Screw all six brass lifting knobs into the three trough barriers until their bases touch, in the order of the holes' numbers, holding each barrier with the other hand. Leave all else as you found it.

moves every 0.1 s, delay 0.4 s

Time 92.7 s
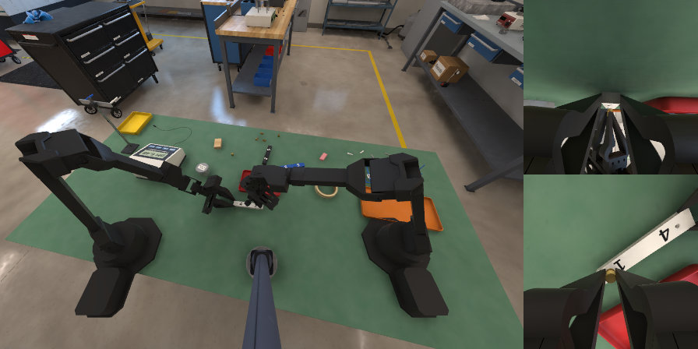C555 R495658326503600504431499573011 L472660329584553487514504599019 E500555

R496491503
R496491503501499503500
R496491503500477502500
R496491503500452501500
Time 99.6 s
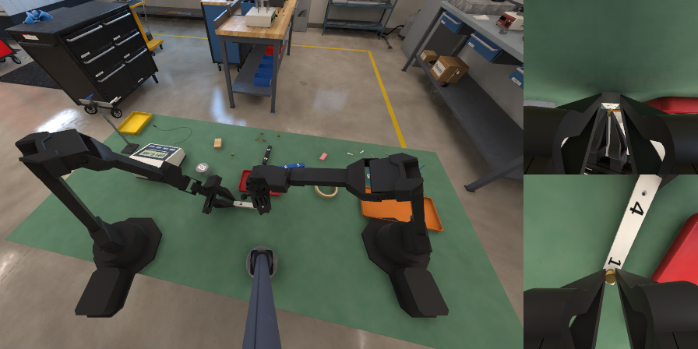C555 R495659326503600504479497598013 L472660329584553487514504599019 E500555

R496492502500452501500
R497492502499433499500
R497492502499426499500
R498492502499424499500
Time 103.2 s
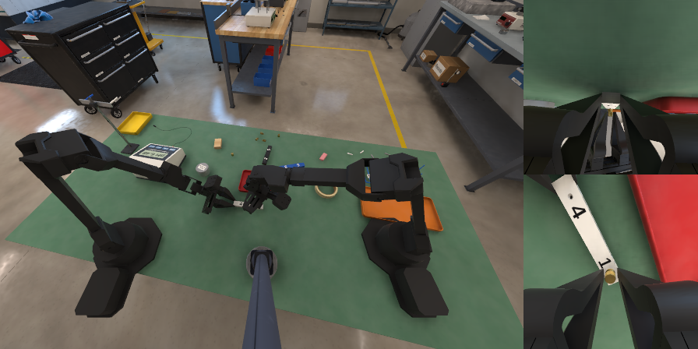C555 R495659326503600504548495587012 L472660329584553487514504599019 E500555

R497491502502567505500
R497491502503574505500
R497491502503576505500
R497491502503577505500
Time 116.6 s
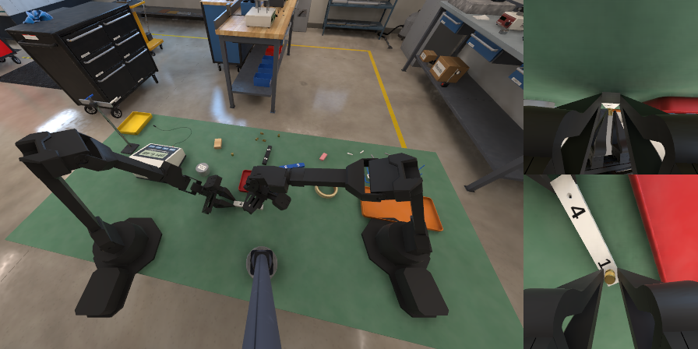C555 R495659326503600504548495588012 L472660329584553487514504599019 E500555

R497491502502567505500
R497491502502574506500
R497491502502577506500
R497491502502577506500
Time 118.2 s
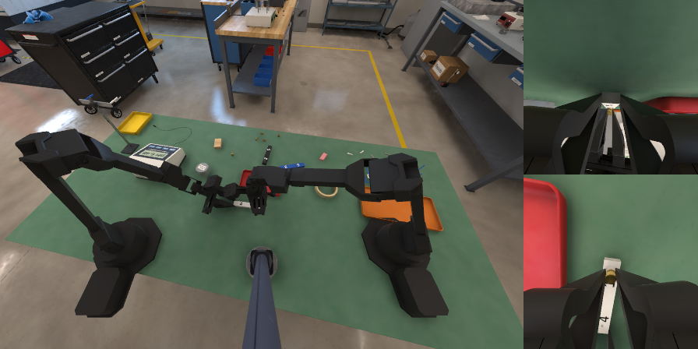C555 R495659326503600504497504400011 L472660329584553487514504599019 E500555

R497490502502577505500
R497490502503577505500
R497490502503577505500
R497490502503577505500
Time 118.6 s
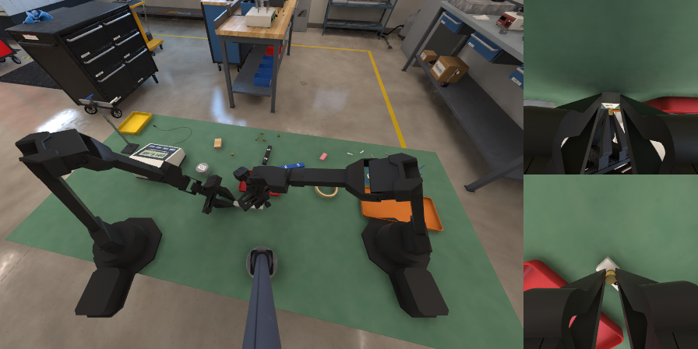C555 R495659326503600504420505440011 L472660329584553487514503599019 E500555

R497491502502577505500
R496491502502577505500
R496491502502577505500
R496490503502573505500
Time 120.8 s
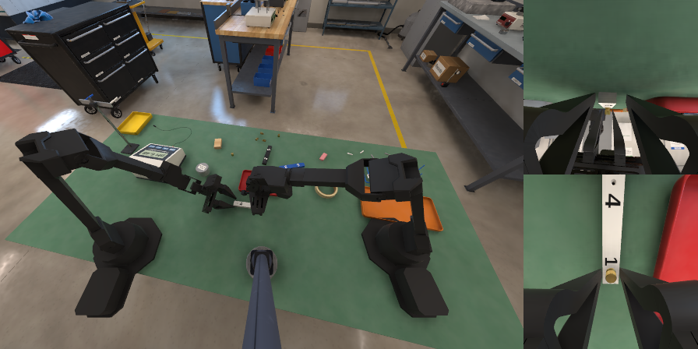C555 R495659326504600504504496600021 L472660330584553488512503599036 E500555

R494484503501501504500 L482469504501501498500
R493478503501500505509 L474459504503503498500
R492471502501499505500 L468452500508510501500
R491464501502496506512 L463449496513517506500
R490459503502487507500 L455452495520522514500
R488459503502475508500 L446456501525524522500
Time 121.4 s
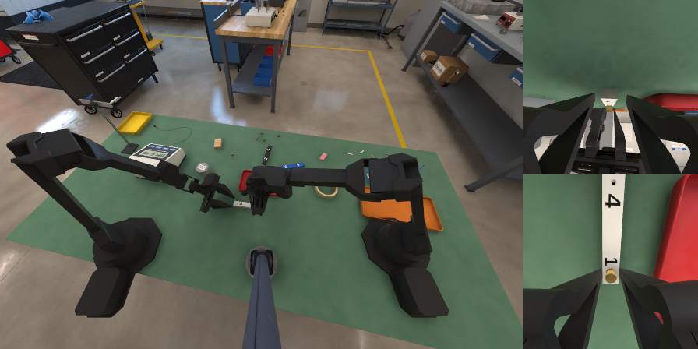C555 R495659326503600504504496600021 L469657330584553487513504599036 E500555

R489465503502459508500 L437461513530519529500
R489473503503447509500 L430465524532513532500
R488476504504439509500 L428466532533505532500
R489480504506435509504 L429465537532499530500
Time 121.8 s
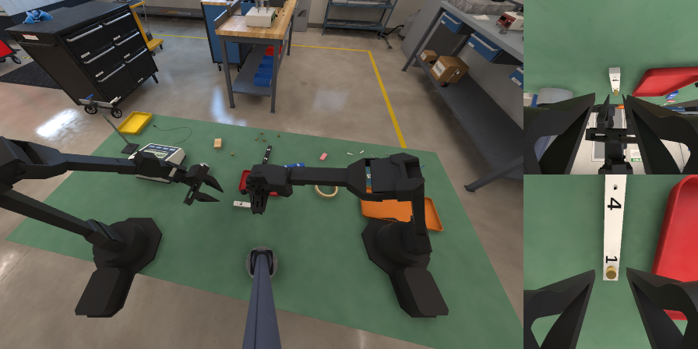C555 R495656326503600504499497600036 L458644329578559480526498596036 E500555

R490481504507434509500 L434462539531494527500
R490481504509434509500 L440460538529491524500
R489481505511434509500 L452462532524491518500
R489481505513434509500 L464468525519493513500
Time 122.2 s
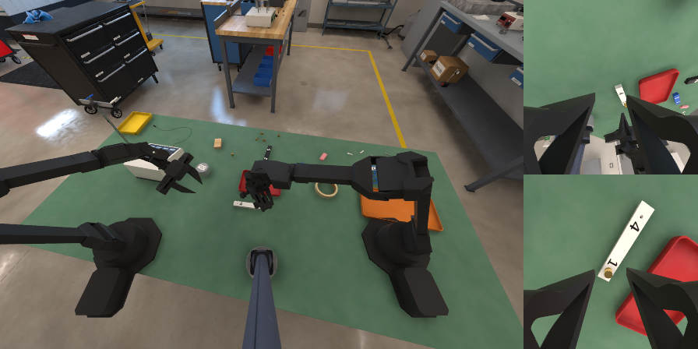C555 R493652326496600504447495585036 L438635332550586490546483587036 E500555

R489482505514434509500 L478476516512495507500
R489483504515434509500
R489484505517435509500
R489484505519436509500
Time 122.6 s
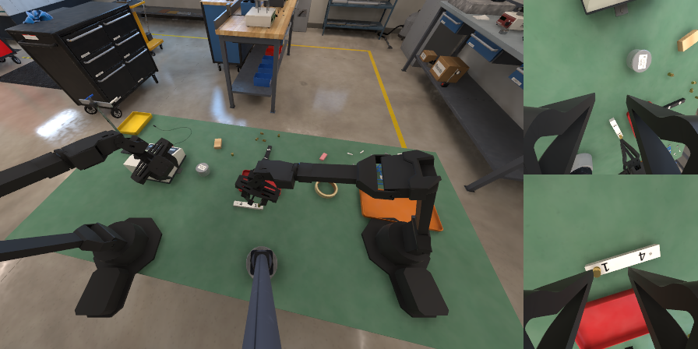C555 R490652326487599504404487523040 L418626342524595519546472584036 E500555

R490484505520438509500
R490484505520442508500
R492483505517454508500
R494483505514467507500
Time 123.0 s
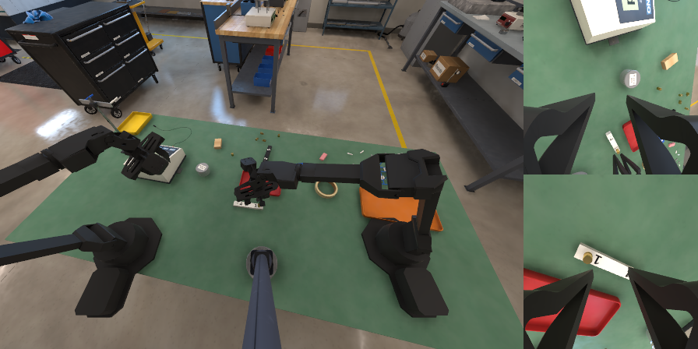C555 R488653326478597505417484447040 L413622345516595527546469583036 E500555

R495482505509481506500
hold
hold
hold
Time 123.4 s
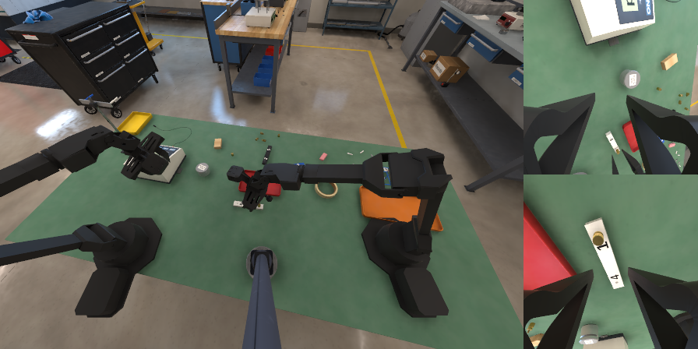C555 R485654327469595506471496404040 L413622345516595527546469583036 E500555

R498491504501500503500
R498501504500499501494
R498509504
R498515504500499500500
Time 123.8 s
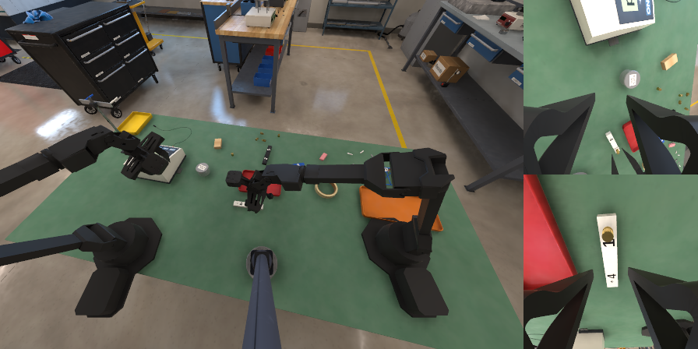C555 R485654327467594506487502401040 L413622345516595527546469583036 E500555

R496514503
R496511502
R496507502
R496504501
hold
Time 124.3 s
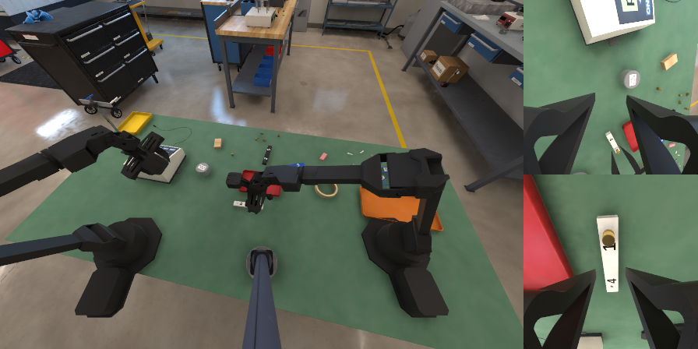C555 R485657327467594506488502401034 L413622345516595527546469583036 E500555

hold
R497495500500499502500
hold
hold
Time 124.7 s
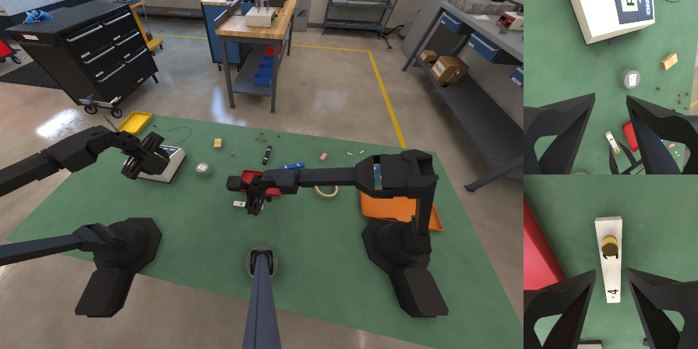C555 R484662327468595506488502401034 L413622345516595527546469583036 E500555

R498495501501500502466
hold
hold
hold
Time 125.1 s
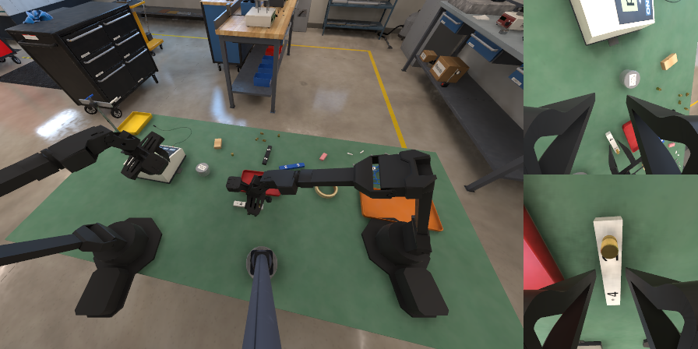C555 R484663327468594505489502401034 L413622345516595527546468583036 E500555

hold
hold
R497480503501500503500
R497466505501501504500
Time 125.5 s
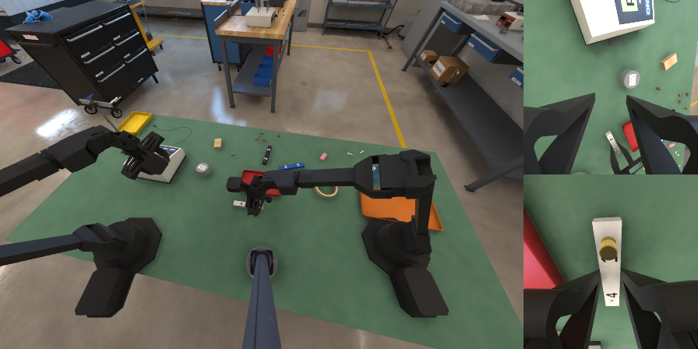C555 R484663327467594505489502401019 L413622345516595527546468583036 E500555

R498452507502501505500
R498439512
R500433522503502507500
R505435532502503507500
R511441547502504506500
R517447559502506506500
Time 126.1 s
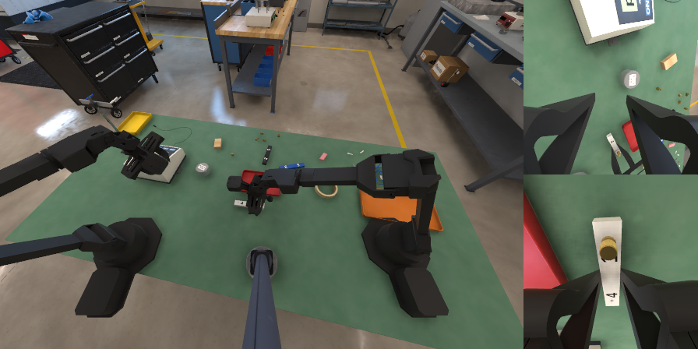C555 R485660327469595505489502401019 L413622345516595527546468583036 E500555

R521453567503507506500
R525458570503507506500
R529464569503506505500
R532470567502506505500
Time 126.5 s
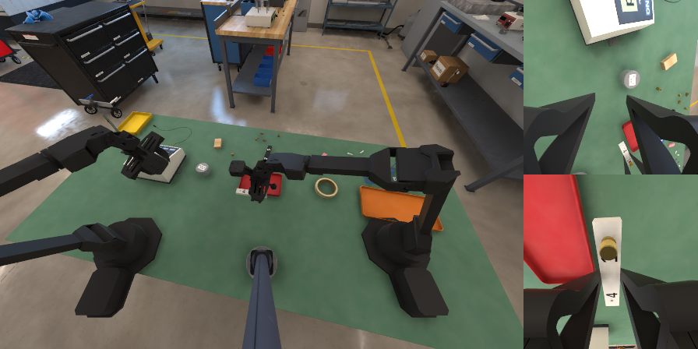C555 R488647335468594506487502401019 L413622345516595527546468583036 E500555

R535478564502506504500
R537487562501506503500
R540496558501506502500
R543504554501506502500
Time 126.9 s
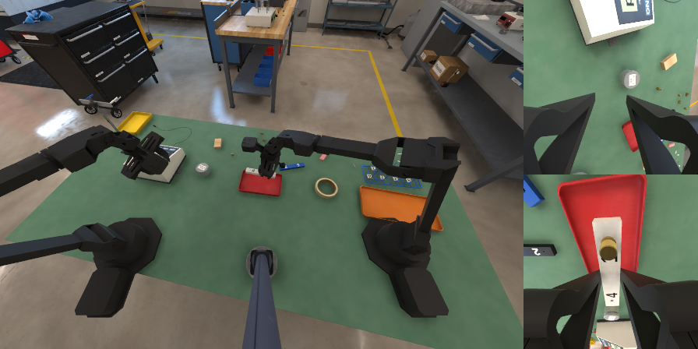C555 R498642355468594508481502402019 L413622345516595527546468583036 E500555

R546510552501506502500
R547514550501506502500
R545519545501506502500
R539524539501505502500
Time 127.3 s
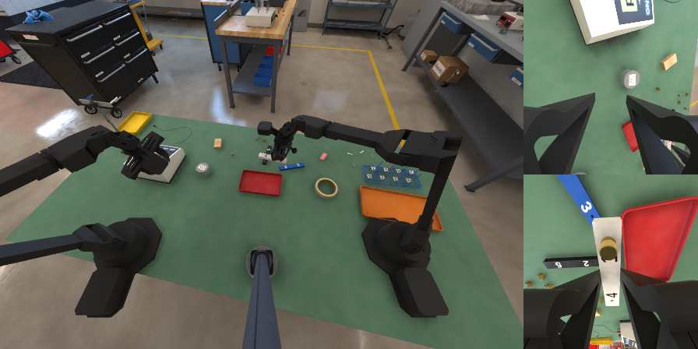C555 R511642374468594510475502403019 L413622345516595527546468583036 E500555

R526529528501504502500
R514531518
R502528508
R495522503501499501500
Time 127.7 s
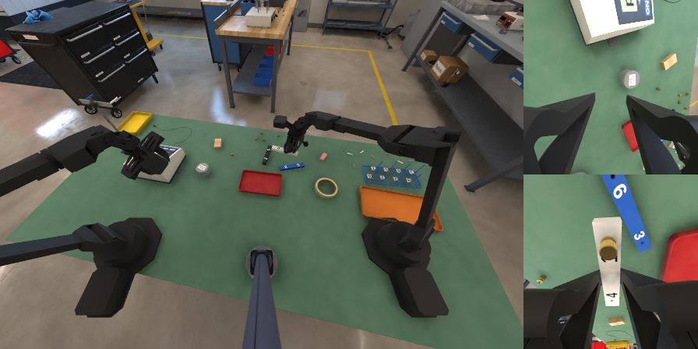C555 R525649389468594512469502405019 L413622345516595527546468583036 E500555

R493513501
R494506500
R494500500
hold
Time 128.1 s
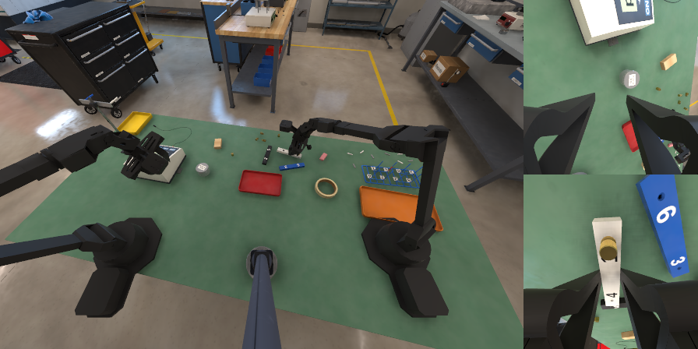C555 R530660394468594512466501406019 L413622345516595527546468583036 E500555

hold
hold
R495498499501499501523
hold
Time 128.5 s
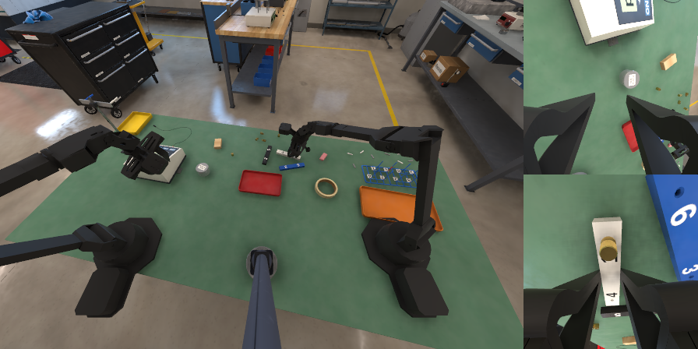C555 R530663395468594513467501406019 L413622345516595527546468583036 E500555

hold
hold
hold
hold
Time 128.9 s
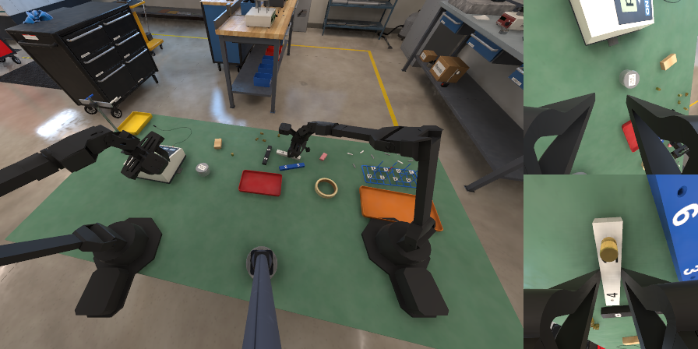C555 R530663395468594513466502406028 L413622345516595527546468583036 E500555

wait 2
R495482499502499501500
R495467503504499502500
R494453502505495501500
R489442503508490500500
R482443504511479495500
R475453503513468489500
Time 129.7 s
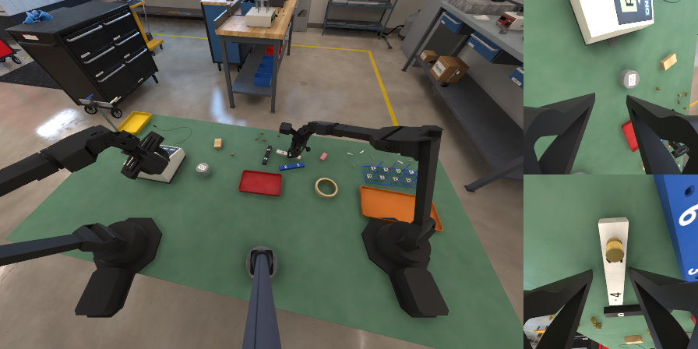C555 R530663396468594514466502406042 L413622345516595527545468583036 E500555

R467460502516457483500
R463468501518451479500
R461475500518447476500
R461478500519446474500
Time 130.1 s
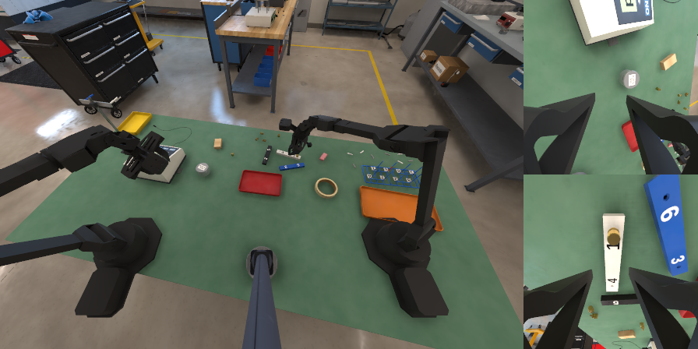C555 R530655395470595513474505404042 L413622345516595527545468583036 E500555

R461484500518447473500
R462489499518449472500
R463494498517452471500
R465497496516456472500
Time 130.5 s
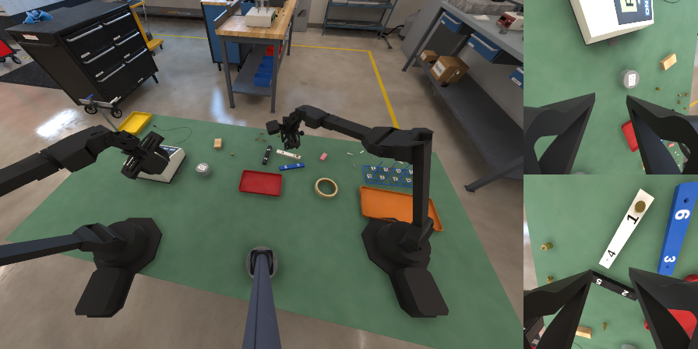C555 R521647395484597517528521406042 L413622345516595528545468583036 E500555

R470498495514465477500
R477496496511475484500
R485492499508486491500
R492489502505493497500
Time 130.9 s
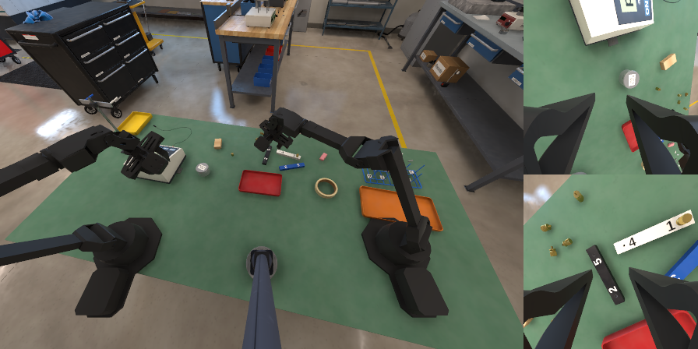C555 R510647395502596529580516442042 L413622345516595528545468583036 E500555

hold
R497487503
hold
hold
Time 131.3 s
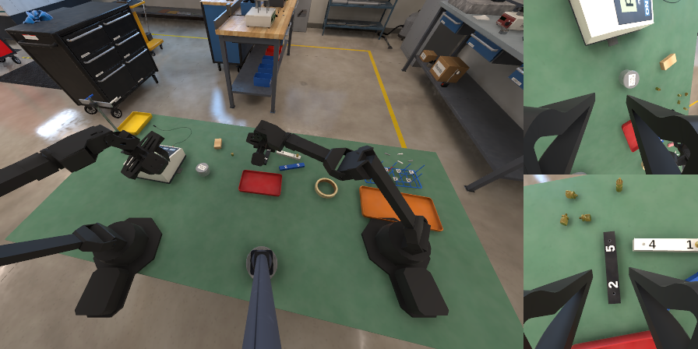C555 R503650392512590541596499473042 L413622345516595528545468583036 E500555

R502495505502501502500
R505503508501502501493
R507512510
R508517512501502501495
R506520512
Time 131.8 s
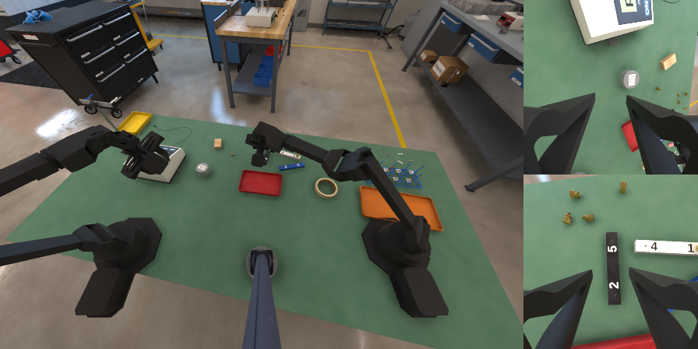C555 R502650392513590542597498475042 L413622345516595528545468583036 E500555

R504518510
R502512508
R501506506
hold
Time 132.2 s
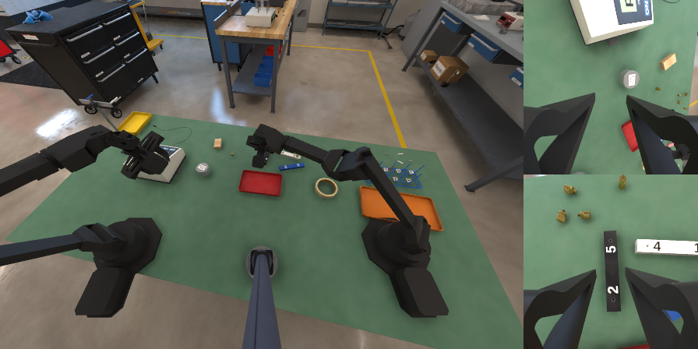C555 R503654394513590542597498474034 L413622345516595528545468583036 E500555

R501496505
hold
hold
R501493504502502501466
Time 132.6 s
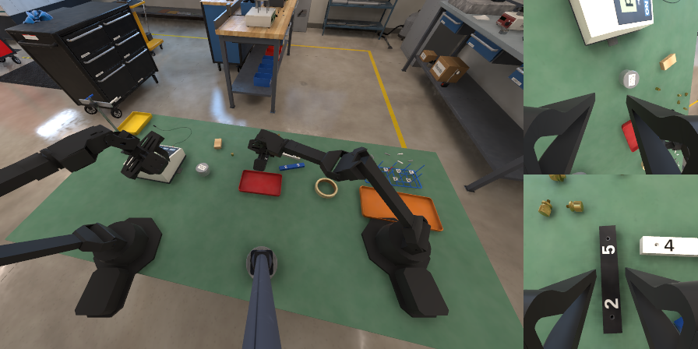C555 R504661395513590542597498474034 L413622345516595528545468583036 E500555

hold
R501492504
R500491504
hold
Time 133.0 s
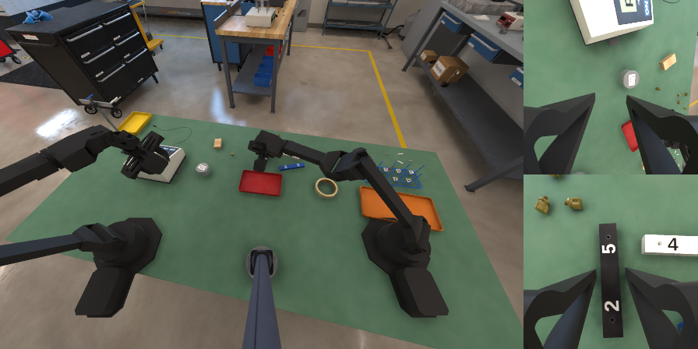C555 R504662395513590542597498474034 L413622345516595528545468583036 E500555

hold
R494473502503500504500
R489455499504499506500
R490442495504502506500
R493431490504507507500
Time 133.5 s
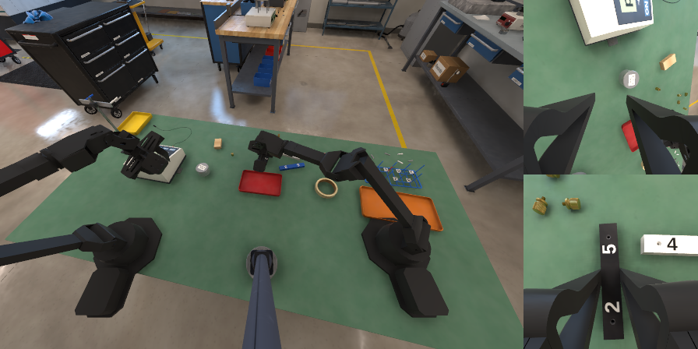C555 R504663395514590542596498473019 L413622345516595528545468583036 E500555

R503431479504521506500
R515440468502535506500
R523449454502550505500
R526456443502560505500
R524464432501566504500
